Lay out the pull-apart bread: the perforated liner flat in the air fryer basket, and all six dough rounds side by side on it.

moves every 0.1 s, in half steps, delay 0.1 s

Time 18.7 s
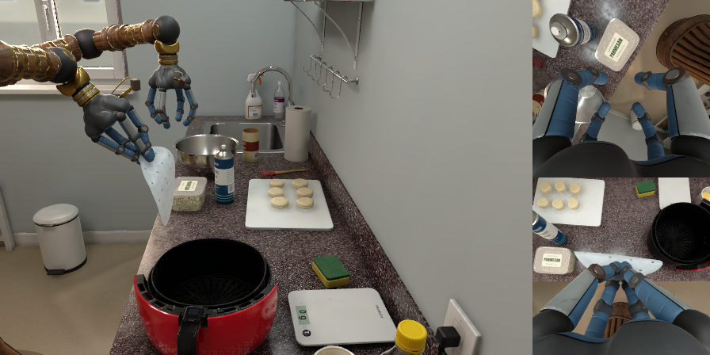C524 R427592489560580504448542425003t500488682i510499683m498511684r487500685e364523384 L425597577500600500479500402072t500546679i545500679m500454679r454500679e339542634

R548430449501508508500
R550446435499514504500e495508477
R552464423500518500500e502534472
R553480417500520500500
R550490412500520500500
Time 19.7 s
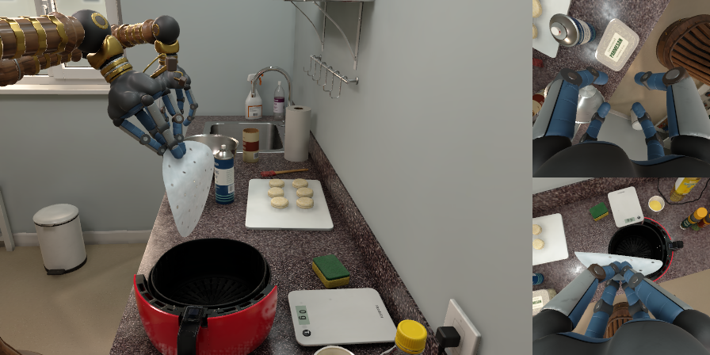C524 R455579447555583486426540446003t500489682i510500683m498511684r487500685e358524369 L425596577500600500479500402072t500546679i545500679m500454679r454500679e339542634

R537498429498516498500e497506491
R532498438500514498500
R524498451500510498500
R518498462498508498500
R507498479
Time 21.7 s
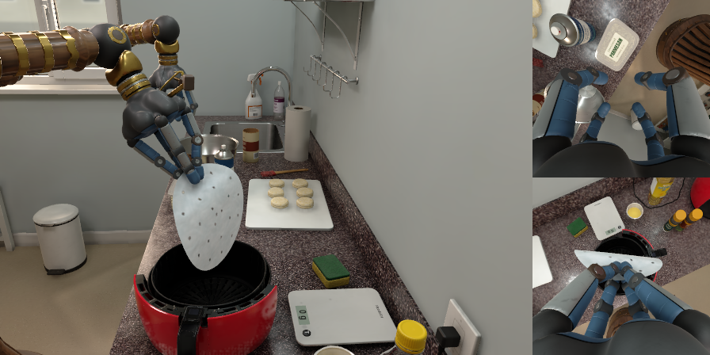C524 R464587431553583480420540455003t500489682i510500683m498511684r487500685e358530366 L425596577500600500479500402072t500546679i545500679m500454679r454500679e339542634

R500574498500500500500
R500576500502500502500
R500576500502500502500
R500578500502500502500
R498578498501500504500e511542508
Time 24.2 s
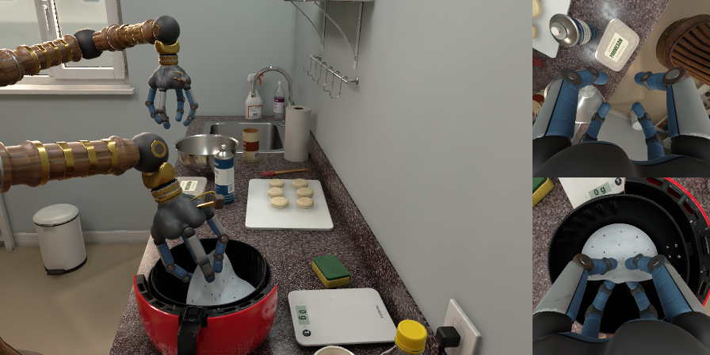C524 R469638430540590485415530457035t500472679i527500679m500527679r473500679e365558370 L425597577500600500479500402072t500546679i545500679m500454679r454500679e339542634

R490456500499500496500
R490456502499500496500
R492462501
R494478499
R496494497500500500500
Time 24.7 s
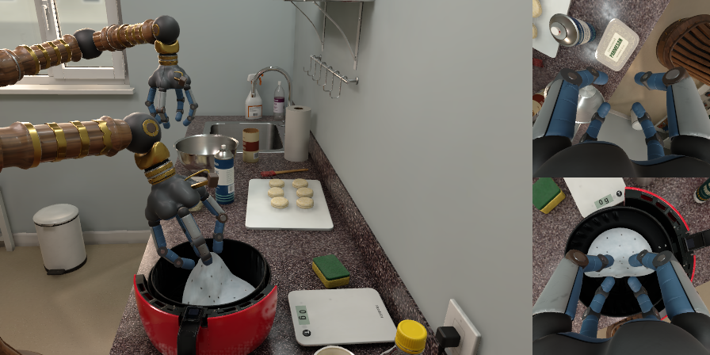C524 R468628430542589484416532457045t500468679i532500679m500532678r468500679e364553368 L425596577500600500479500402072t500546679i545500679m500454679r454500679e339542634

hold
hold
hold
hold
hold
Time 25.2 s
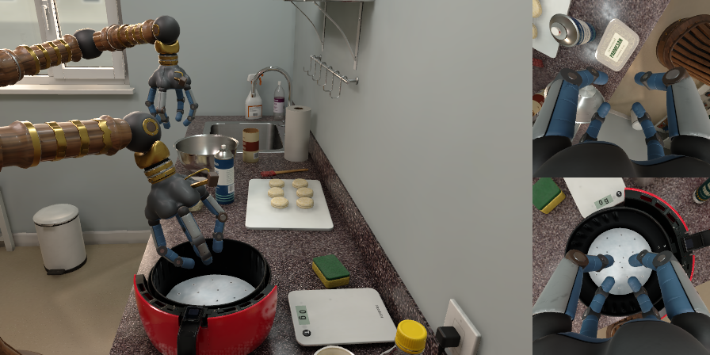C524 R468629430542589484416532457045t500468679i532500679m500532678r468500679e364553368 L425597577500600500479500402072t500546679i545500679m500454679r454500679e339542634

hold
R486478502e500484502
R471456504
R453444493
R437442474
R435440450502504502500
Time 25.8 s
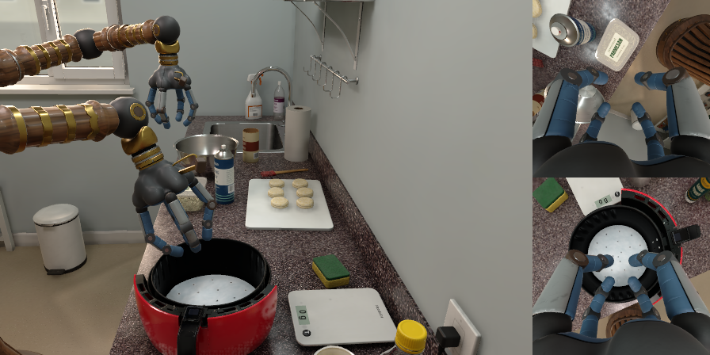C524 R459618429543589483416532457045t500468679i532500679m500533678r468500679e359545362 L425597577500600500479500402072t500546679i545500679m500454679r454500679e339542634

R438440432505508505500t500497500i503500500m500503500r497500500e455468437
R439448420511514508500t500491500i509500500m500508500r492500500e449472434
R438456416513518510500t500487500i513500500m500513500r487500500e445482433
R436466413514522512500i511500500e445492437
R435472411514524512500e443496439
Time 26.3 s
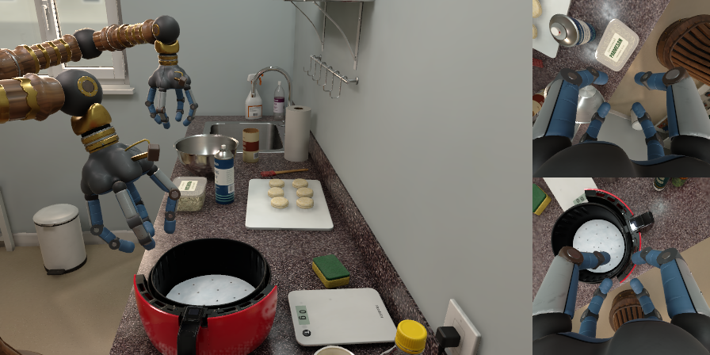C524 R442605408535593487409531472067t500456679i543500679m500543678r457500679e344538342 L425597577500600500479500402072t500546679i545500679m500454679r454500679e339543634

R435478409514528514500e442500443
R433482409514530514500e441502447
R433486409514530514500e443506451
R433488409514530516500e438502452
R433488409514530516500e442502459
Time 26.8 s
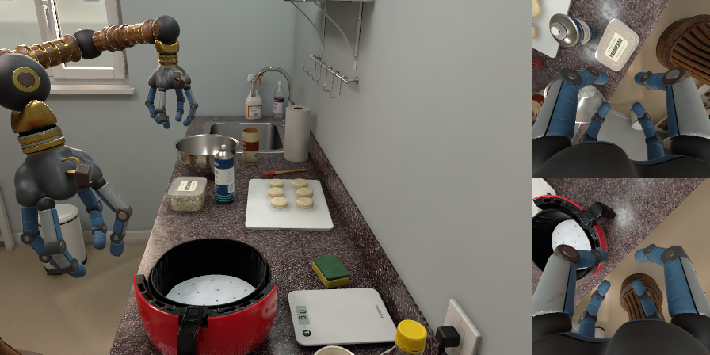C524 R424601385521597492402521500072t500455679i546500679m500546678r454500679e326538327 L425596577500600500479500402072t500546679i545500679m500454679r454500679e339543634

R433488409512530516500e443502463
R433490409510528516500e441502465
R433488409510528516500e442500469
R433490409508526515500e442502471
R435490411506524515500e445498475
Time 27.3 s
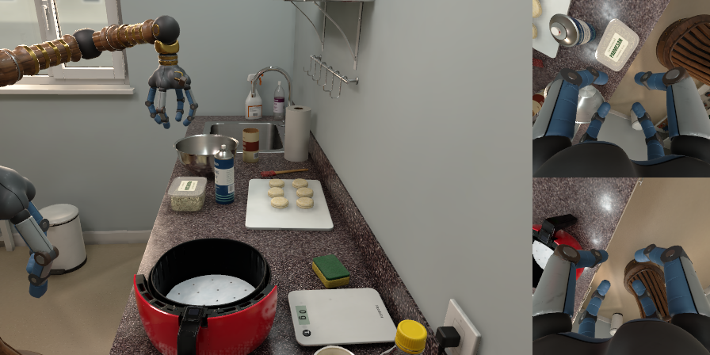C524 R405598361507600498404507527072t500455679i546500679m500546678r454500679e307538316 L425596577500600500479500402072t500546679i545500679m500454679r454500679e339543634

R443490423504518511500e452498481
R455492439503512509500e462498486
R473496466
R490498488500502502500
hold
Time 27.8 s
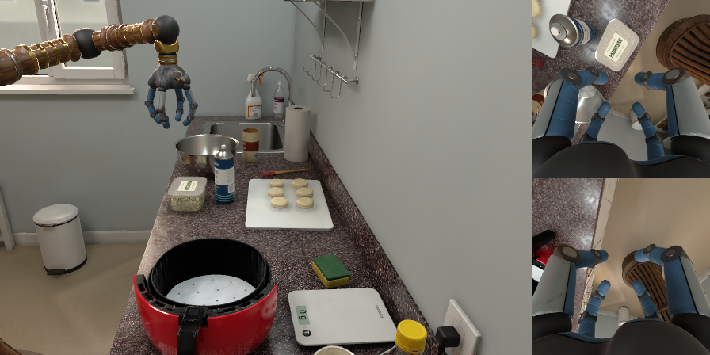C524 R396597348501600500407500537072t500455679i546500679m500546678r454500679e297538312 L425596577500600500479500402072t500546679i545500679m500454679r454500679e339543634

R500498502
hold
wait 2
R496498499
hold
hold
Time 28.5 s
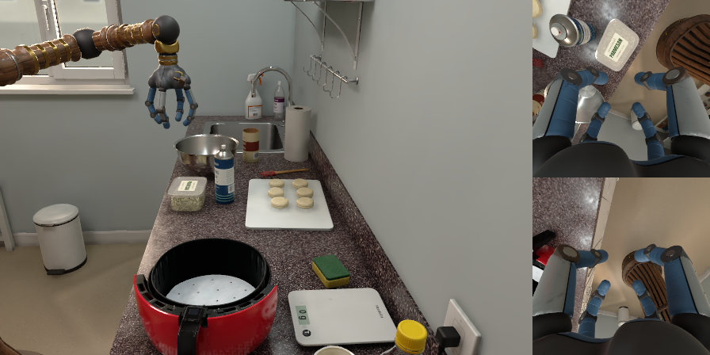C524 R396597348500600500407500537072t500455679i546500679m500546678r454500679e297537313 L425596577500600500479500402072t500546679i545500679m500454679r454500679e339542634

hold
B504501500
B511503500
B519505500
B525507500
R504502503 B532509500
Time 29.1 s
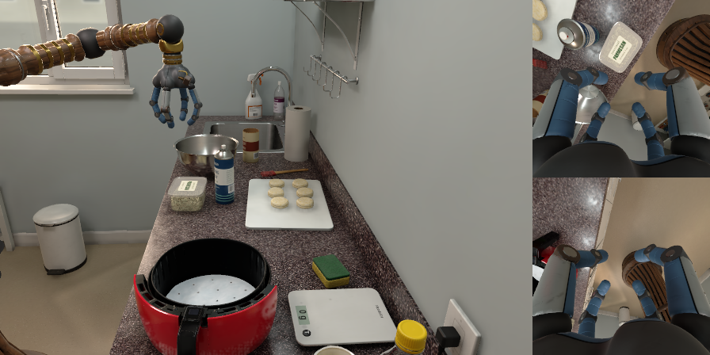C524 R403597348501600500407500537072t500455679i546500679m500546678r454500679e305538313 L432596577500600500479500402072t500546679i545500679m500454679r454500679e347543634

B537510500
B541511500
B544512500
B546513499
B546513499
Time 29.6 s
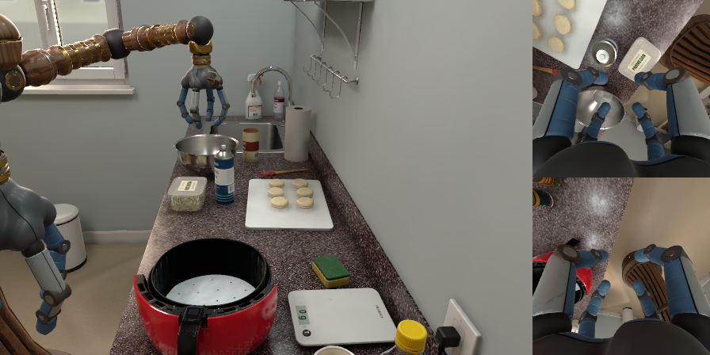C524 R426597349500600500407500537072t500455679i546500679m500546678r454500679e328537314 L456596578500600500479500402072t500546679i545500679m500454679r454500679e370543636

B545513500
B543512500
B539511500
B534509500
B529508500
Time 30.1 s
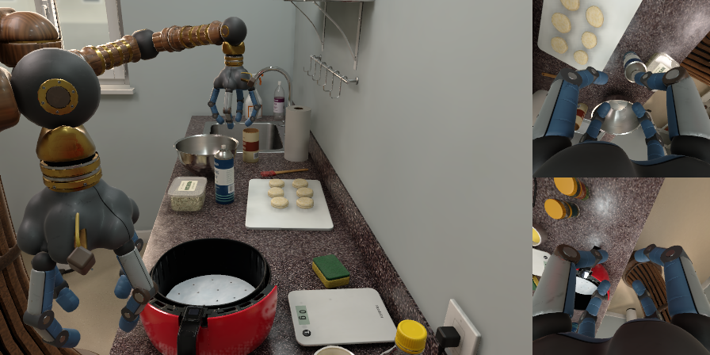C524 R450597351500600500407500537072t500455679i546500679m500546678r454500679e351537316 L479597580500600500479500402072t500546679i545500679m500454679r454500679e393542637

B522506500
B515504500
B508502500
hold
hold
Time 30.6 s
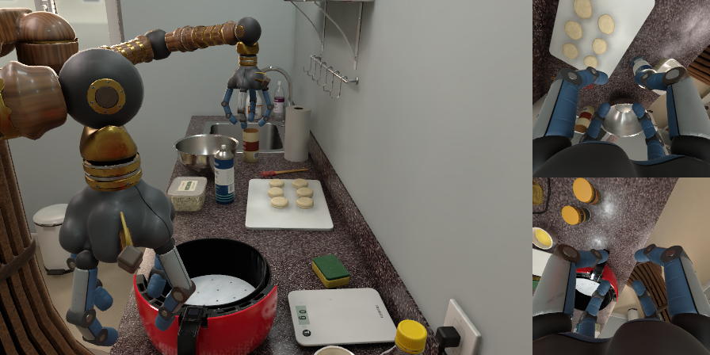C524 R457597351500600500407500537072t500455679i546500679m500546678r454500679e358537316 L487597580500600500479500402072t500546679i545500679m500454679r454500679e400542638

hold
hold
hold
hold
hold
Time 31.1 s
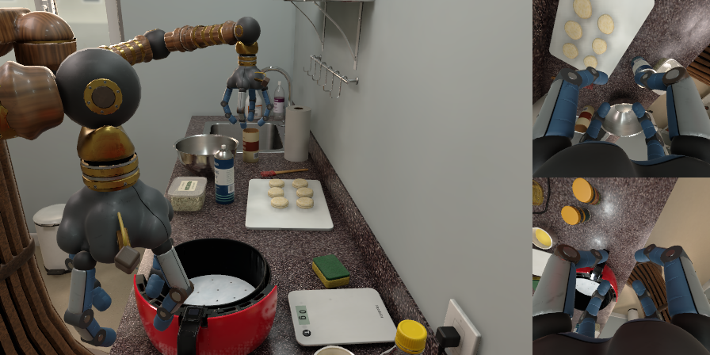C524 R457597351500600500407500537072t500455679i546500679m500546678r454500679e359537316 L487597580500600500479500402072t500546679i545500679m500454679r454500679e401543637

hold
L498500498
L514520486500506500500
L531542472500512500500
L544562462500520500500
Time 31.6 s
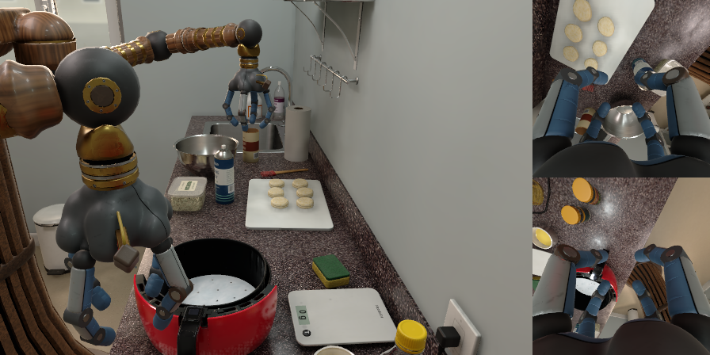C524 R457597351500600500407500537072t500455679i546500679m500546678r454500679e359537316 L490601577499600500475500403072t500546679i545500679m500454679r454500679e405545636

L553574457500524500500e560536467
L551580457500528498500
L549580459500530498500
L546582461500532498500
Re508500501 L544586462500530498500e550546461
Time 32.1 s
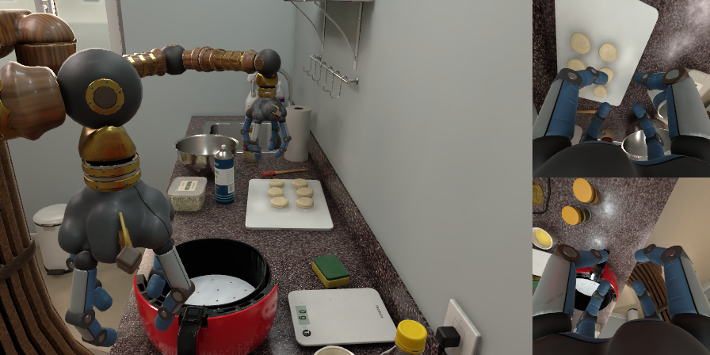C524 R457597351500600500407500537072t500455679i546500679m500546678r454500679e359538316 L504623566499600500450499413072t500546679i546500679m500454679r454500679e420557626

L542588464500524498500e544546460
L539586468500520498500e540544462
L530574474e531544466
L521556481e522534475
L510526489
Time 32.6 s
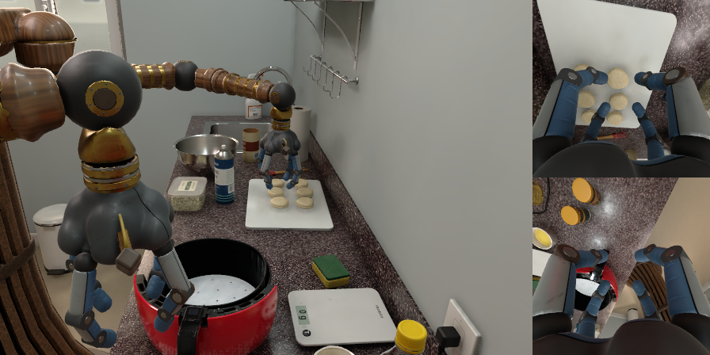C524 R457597351500600500407500537072t500455679i546500679m500546678r454500679e358537316 L514644558499600500438499422072t500546679i546500679m500454679r454500679e429568618

hold
L496496499
hold
hold
hold
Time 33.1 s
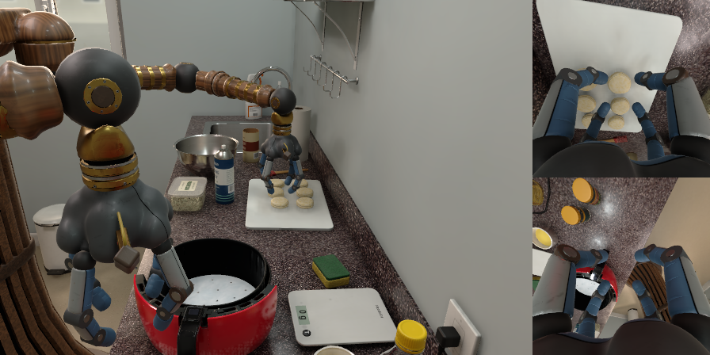C524 R457597351500600500407500537072t500455679i546500679m500546678r454500679e358537316 L514645557499600500438500421072t500546679i546500679m500454679r454500679e429568617

L500498502
hold
L498498502
hold
hold
L499522510500502498500
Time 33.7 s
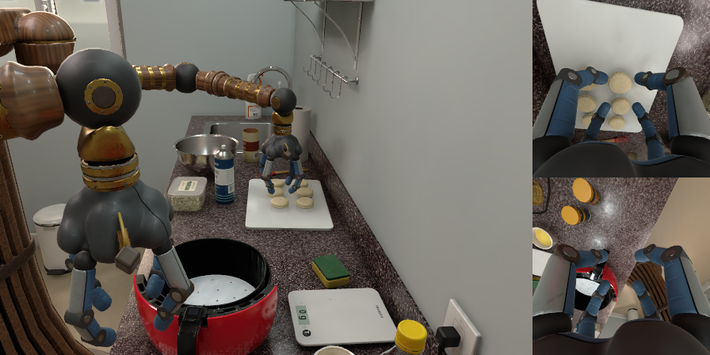C524 R457597351500600500407500537072t500455679i546500679m500546678r454500679e358537316 L515646558499600500438500421072t500546679i546500679m500454679r454500679e429568617

L500546516
L498558516
L498558512498500500500e501528494
L497548506
L500530502
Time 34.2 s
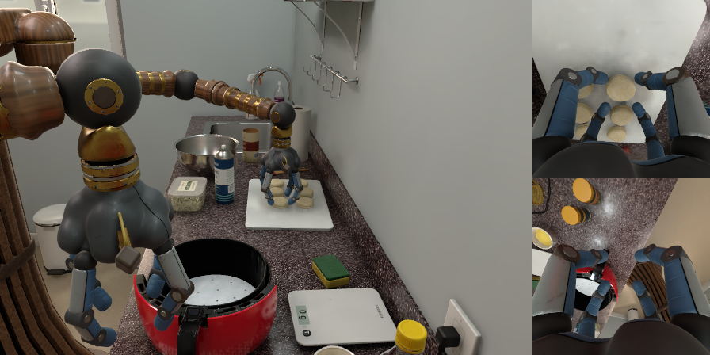C524 R457597351500600500407500537072t500455679i546500679m500546678r454500679e358537316 L515660561500600500437499422072t500546679i546500679m500454679r454500679e428576618

L498514500
L496504499
hold
L498498500t500497500i497500500m500503500r502500500
Lt500492500i491500500m500509500r508500500
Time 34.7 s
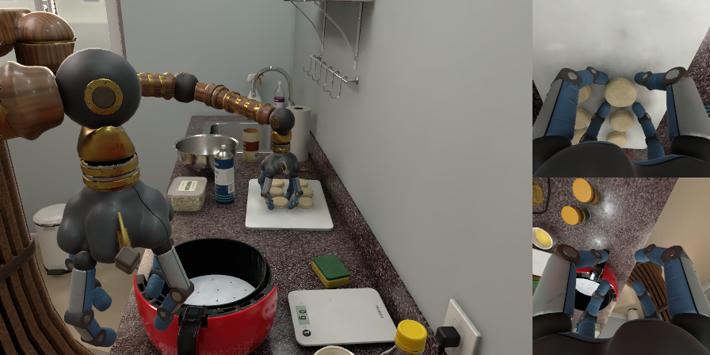C524 R457597351500600500407500537072t500455679i546500679m500546678r454500679e358537316 L515662561500600500437500422071t500545679i545500679m500455679r455500679e427577618

Lt500488500i488500500m500512500r512500500
Lt500489500i488500500m500512500r512500500
Lt500499499i497500499m500502499r502500499
Lt500498499i496500499m500503499r502500499
Lt500498499i496500499m500503499r502500499
L498502500i496500499
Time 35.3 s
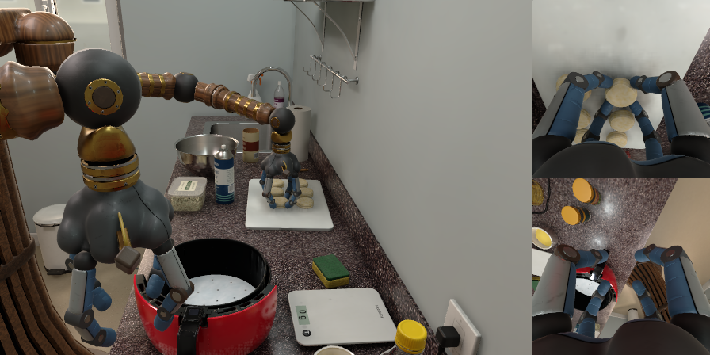C524 R457597351500600500407500537072t500455679i546500679m500546678r454500679e358537316 L515662561500600500437500422049t500534678i534500679m500465679r465500679e427577617

L498504500
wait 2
L498494500t500499500
L496482499
L498466500
L496454499
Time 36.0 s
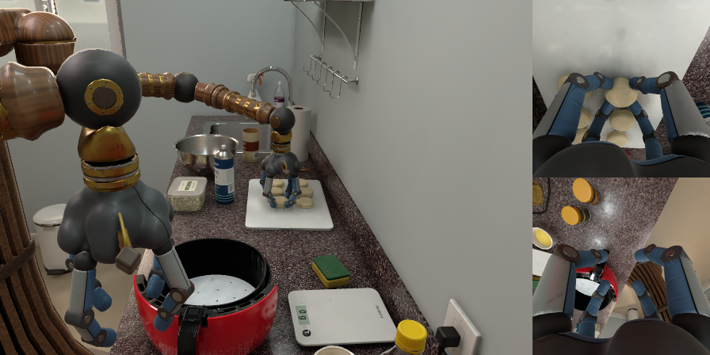C524 R457597351500600500407500537072t500455679i546500679m500546678r454500679e359538316 L515660561500600500437500422047t500533679i533500679m500467679r465500679e427576618

L495444495e509470497
L495438491e511466496
R498500500 L494440487e511472494
L494454487e509480493
L497472493e509486493
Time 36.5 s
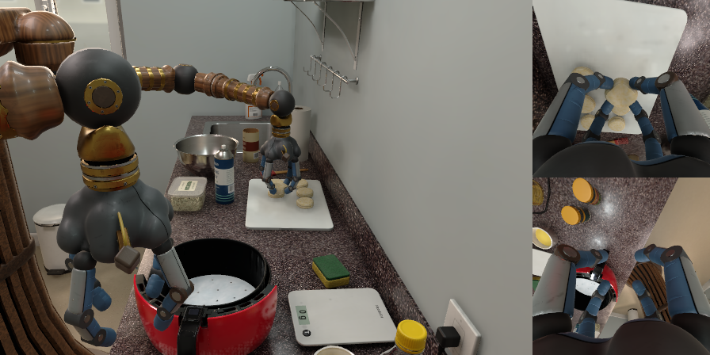C524 R457597351500600500407500537072t500455679i546500679m500546678r454500679e359537316 L514645558500600500437500422047t500533679i533500679m500467679r466500678e428568619

hold
hold
hold
L491474480500502500500
L482450457500504502500
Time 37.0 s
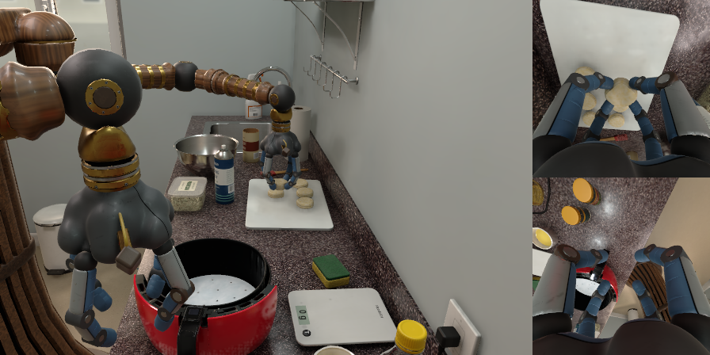C524 R457597351500600500407500537072t500455679i546500679m500546678r454500679e359537316 L514643558500600500437500422047t500533679i533500679m500467679r466500678e428567618

L475436438499508506500
L471432425499510508500e536466465
Re508504501 L468438414499514510500e541466458
L467446410498516512500e544476450
L464460405496516514500e547488444
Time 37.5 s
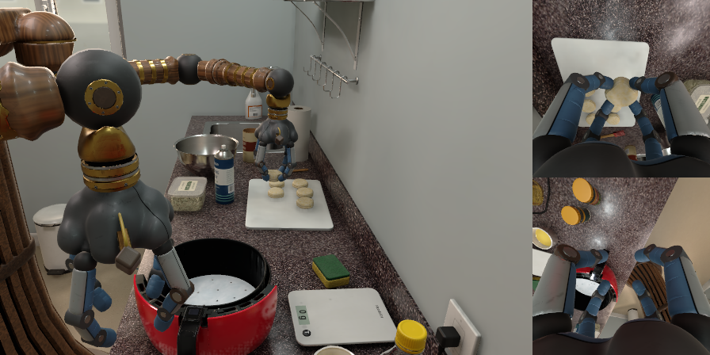C524 R457597351500600500407500537072t500455679i546500679m500546678r454500679e359538316 L507626538494600499430495429046t500533679i532500679m500467679r466500678e436558610

L462470401496518516500e547496440
L461482399494518515500e546502436
L461492399494520515500e544506434
L461498399494520515500
L461498397492520515500
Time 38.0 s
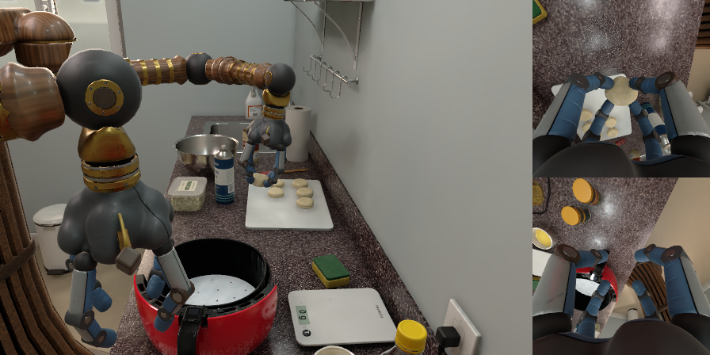C524 R457597351500600500407500537072t500455679i546500679m500546678r454500679e359538316 L496621511480598497420482442046t500533679i532500679m500467679r466500678e448559594

L461498397492520515500e541522419
L461498399492520515500e537518419
L461500399490518515500e532516420
L461500399490518515500e529522417
L463500399490518515500e528522409
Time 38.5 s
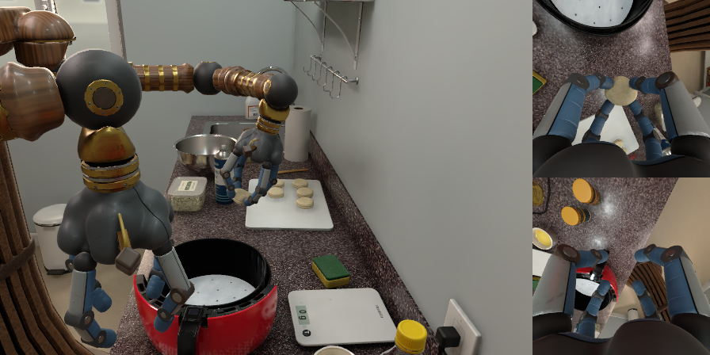C524 R457597351500600500407500537072t500455679i546500679m500546678r454500679e358538316 L485621482466594495415467460046t500533679i532500679m500467679r466500678e457563573

L461500399490518515500e521520412
L461500399488516512500e520520408
L461500399488516512500e513522411
L458504401488514510500e512522407
L458512403490512511500e506524410
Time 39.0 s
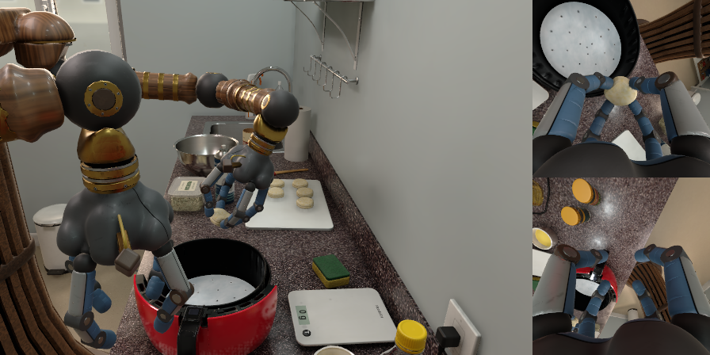C524 R457597351500600500407500537072t500455679i546500679m500546678r454500679e358538316 L475621453453588494415452478046t500533679i532500678m500467679r466500678e461568549

L457528411491512509500e501532415
L458548419491510507500e495542424
L459572437493506505500e492544444
L462586456
L469590477
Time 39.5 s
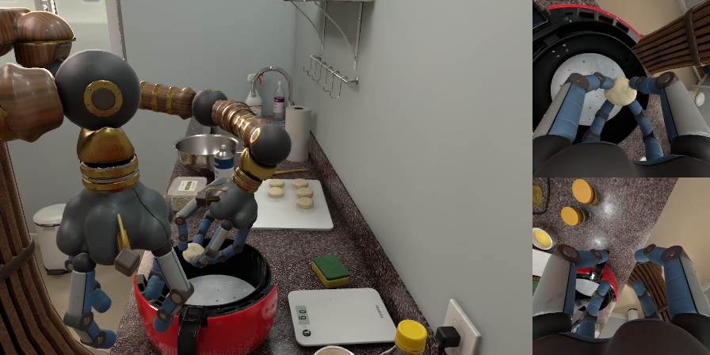C524 R457597351500600500407500537072t500455679i546500679m500546678r454500679e359538316 L463634431446584493417445488046t500533679i532500678m500467679r466500678e460579532

L473590492
L480570499
L488548502
L493522503t500502500i502500500m500499500r499500500e499506496
L495506503t500506500i507500500m500494500r495500500
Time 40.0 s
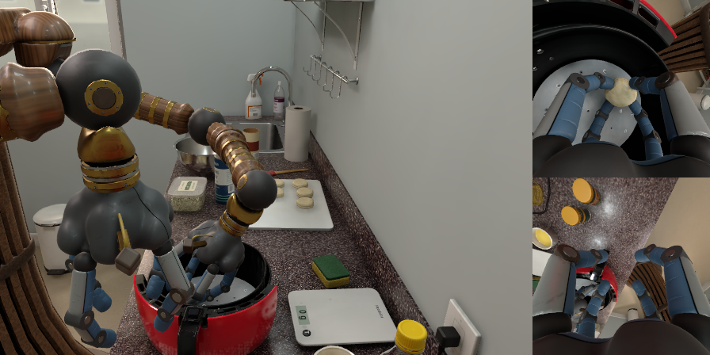C524 R457597351500600500407500537072t500455679i546500679m500546678r454500679e359538316 L458654428446584492417445489046t500533679i532500678m500467679r466500678e458588531

Lt500509500i510500500m500491500r492500500
L500498502t500508500m500492500
hold
hold
hold
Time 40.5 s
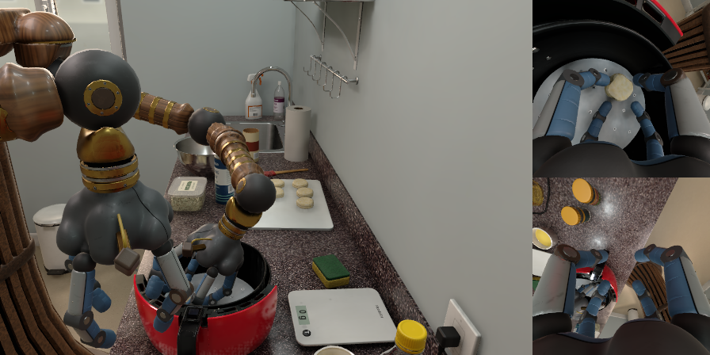C524 R457597351500600500407500537072t500455679i546500679m500546678r454500679e359538316 L458654428446584492417445488066t500543679i542500679m500458679r458500678e458588531

hold
Lr499500500
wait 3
L497498504
hold
hold
L499498504
hold
L497498504
L499494504
L508478503
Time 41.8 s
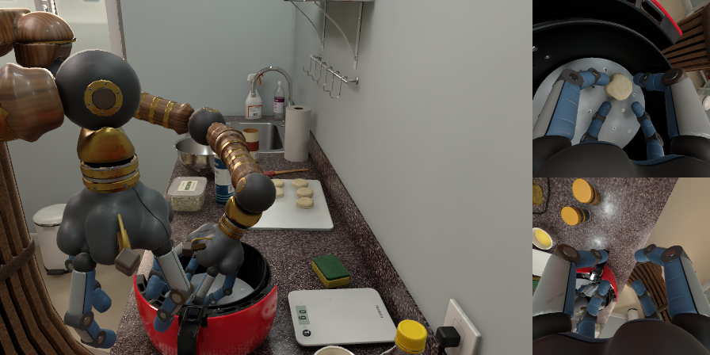C524 R457597351500600500407500537072t500455679i546500679m500546678r454500679e359538316 L458653429446584492417445488066t500543679i542500679m500458679r457500679e458588532

L517454505
L521426505
L523406508e509450495
L524400518500500498500e510444501
L526402530e509448509
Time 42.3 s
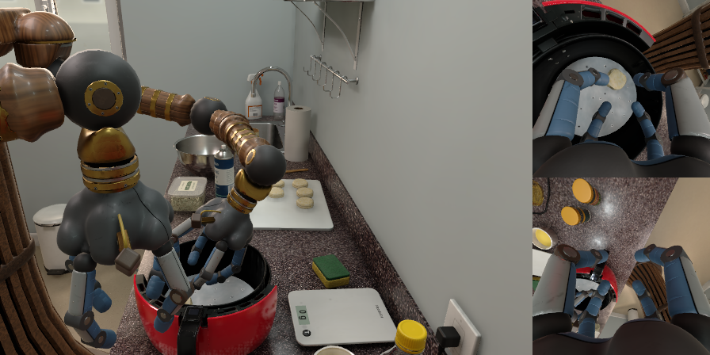C524 R457597351500600500407500537072t500455679i546500679m500546678r454500679e359538316 L465634430447584492417446488066t500543679i542500679m500458679r457500679e460577533

L534424556503496496500e507458531
L545448580505494493500t500503500i503500500m500497500r497500500e507462548
L550470595505494491500e503470559
L552484599506494489500m500497500e499480562
L552494599506494487500e494486566
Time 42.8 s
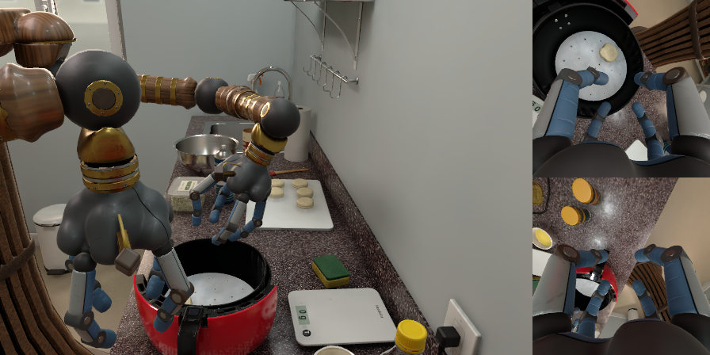C524 R457597351500600500407500537072t500455679i546500679m500546678r454500679e359538316 L477621451454588493413453482071t500546679i545500679m500455679r455500679e461567549

L550498599506492487500e492486566
L548498598506492487500e490486563
L550498599506492485500e489484561
L550498599508490485500e487482557
L550498599506490485500e485484556
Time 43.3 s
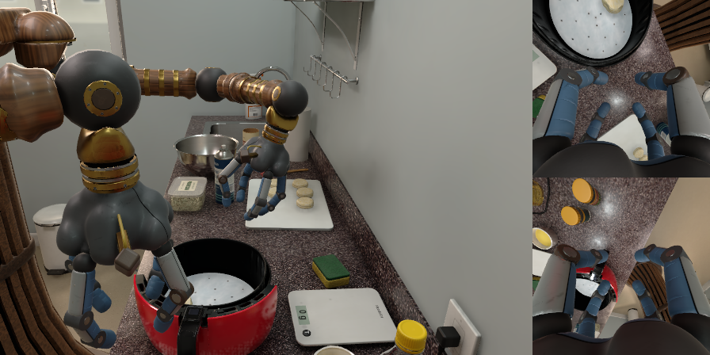C524 R457597351500600500407500537072t500455679i546500679m500546678r454500679e358538316 L492621477466594494410466473072t500546679i545500679m500454679r454500679e458563569

L550498599507490483500e481484560
L549498601507490483500e479486558
L548498598507490483500e480488552
L548500598505490483500e478486553
L550498599505490483500e478488551
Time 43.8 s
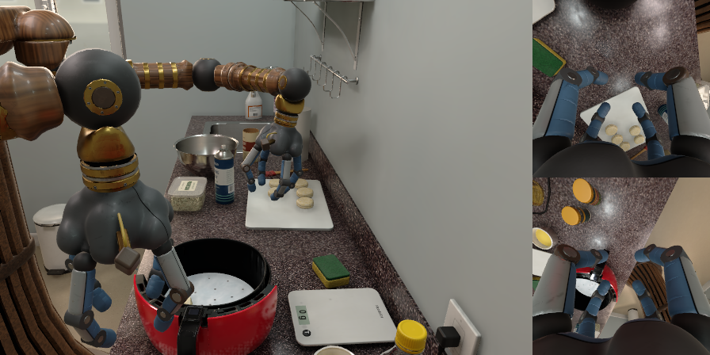C524 R457597351500600500407500537072t500455679i546500679m500546678r454500679e358538316 L507621504482598497409482463072t500546679i545500679m500454679r454500679e452559586

L552496599504490484500e477492545
L550500599504490484500e477498543
L548508598502490484500e478502541
L546518594502490484500e478504537
Re510502503 L547530592502490484500e479512531
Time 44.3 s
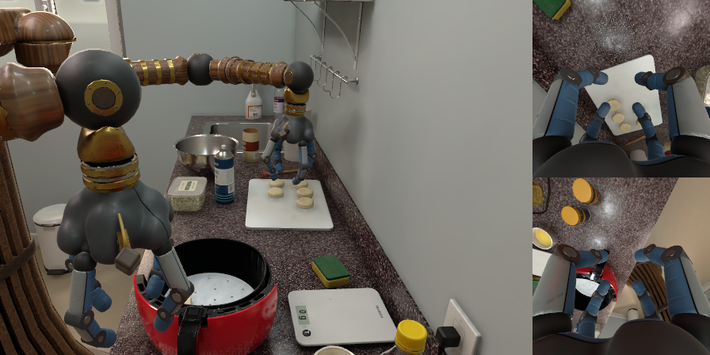C524 R457597351500600500407500537072t500455679i546500679m500546678r454500679e358538316 L522623530496600498412496453072t500546679i545500679m500454679r454500679e444558600

Re510500503 L545544590502492486500e482524528
L542554583502492486500e482528524
L537564574502494486500
L532570568501494490500
L524564552501496494500
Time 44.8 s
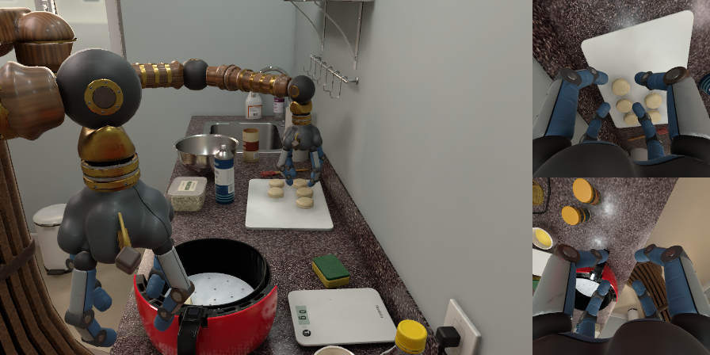C524 R457597351500600500407500537072t500455679i546500679m500546678r454500679e358537316 L534639552507600500415506447072t500546679i545500679m500454679r454500679e439566607

L517550535
L507528517
hold
hold
hold
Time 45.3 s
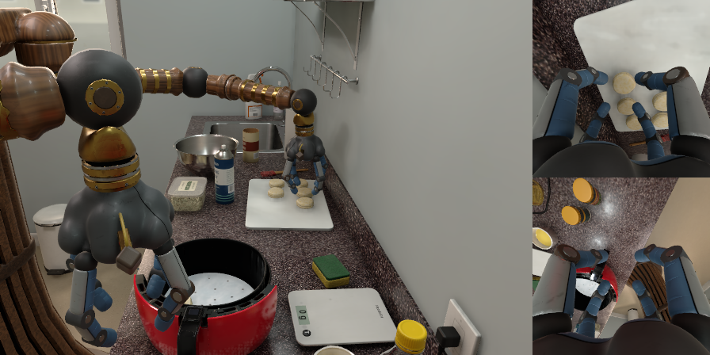C524 R457597351500600500407500537072t500455679i546500679m500546678r454500679e358537316 L536646557508600500415507447072t500546679i545500679m500454679r454500679e438570607

hold
hold
hold
L498498498
hold
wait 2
